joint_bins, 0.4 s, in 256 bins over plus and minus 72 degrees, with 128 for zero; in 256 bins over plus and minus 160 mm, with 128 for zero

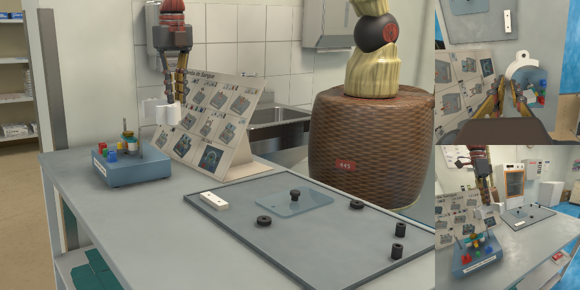R joints 33 22 24 81 1 54 -101, 564 -337 229, 0 1 -100, 93 -37 -1, 14. Torso joints 313. Camera 1337 393 401, -76 -58 -28, -61 79 0

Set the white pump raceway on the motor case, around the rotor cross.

138 141 121 111 127 139 119 0 128
